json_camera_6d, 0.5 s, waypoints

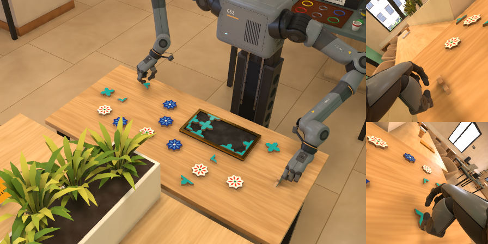R -187 -210 2183, -4 74 68, -86 31 -39, 6, tips 17 30 107, 25 62 109, 6 44 75, -13 40 67. L 436 226 1727, -3 74 67, 64 -49 58, 3, tips 18 -32 107, 25 -58 108, 6 -44 73, -13 -40 66. Base. Camera 1364, 3 -74 -67
{"right": {"position": [-0.187, -0.210, 2.183], "rotation": [0.502, 0.600, -0.623, -0.864, 0.314, -0.394], "gripper": 0.006, "thumb": [0.017, 0.030, 0.107], "index": [0.025, 0.062, 0.109], "middle": [0.006, 0.044, 0.075], "ring": [-0.013, 0.040, 0.067]}, "left": {"position": [0.436, 0.226, 1.727], "rotation": [-0.764, -0.449, 0.463, 0.644, -0.494, 0.584], "gripper": 0.003, "thumb": [0.018, -0.032, 0.107], "index": [0.025, -0.058, 0.108], "middle": [0.006, -0.044, 0.073], "ring": [-0.013, -0.040, 0.066]}, "base": [0.000, 0.000, 0.000]}

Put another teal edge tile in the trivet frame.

{"right": {"position": [-0.214, -0.217, 2.215], "rotation": [0.413, 0.627, -0.661, -0.910, 0.256, -0.326], "gripper": 0.006, "thumb": [0.017, 0.030, 0.108], "index": [0.025, 0.062, 0.109], "middle": [0.006, 0.044, 0.074], "ring": [-0.013, 0.040, 0.066]}, "left": {"position": [0.436, 0.225, 1.727], "rotation": [-0.765, -0.447, 0.464, 0.643, -0.495, 0.584], "gripper": 0.004, "thumb": [0.017, -0.032, 0.108], "index": [0.025, -0.060, 0.109], "middle": [0.006, -0.044, 0.075], "ring": [-0.013, -0.040, 0.067]}, "base": [0.000, 0.000, 0.000]}
